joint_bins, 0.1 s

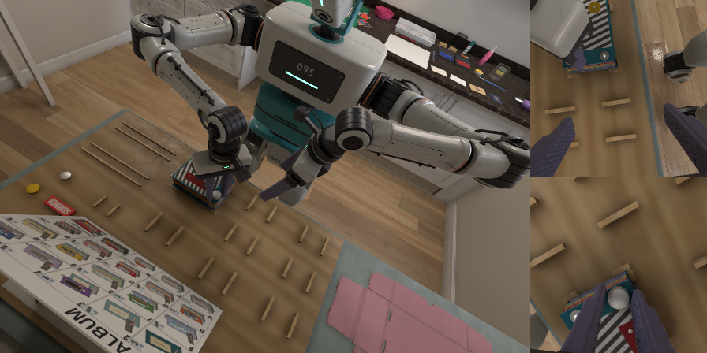R joints 94 19 -93 92 93 -88 -160, 457 -42 74, 0 0 -100, 80 -60 0, 31. L joints 114 45 -102 118 -65 68 -21, 382 82 163, 0 -34 -94, -100 0 0, 109. Torso joints 360. Camera 793 135 684, -61 -12 -78, -47 86 23

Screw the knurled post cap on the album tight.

128 128 128 128 128 128 126 0 128 128 128 128 128 128 128 217 128
